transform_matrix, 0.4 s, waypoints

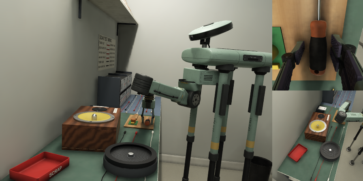R 404 -202 28, 0 0 -100, -94 35 0, 50. Base. Camera 865 1229 462, -25 -96 -15, -97 24 7
matrix: -0.350 -0.937 -0.003 0.404 -0.937 0.350 -0.001 -0.202 0.002 0.003 -1.000 0.028; gripper: 0.050
base: 0.000 0.000 0.000

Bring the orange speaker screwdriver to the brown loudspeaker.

matrix: -0.350 -0.937 -0.003 0.405 -0.937 0.350 0.007 -0.202 -0.006 0.005 -1.000 0.028; gripper: 0.023
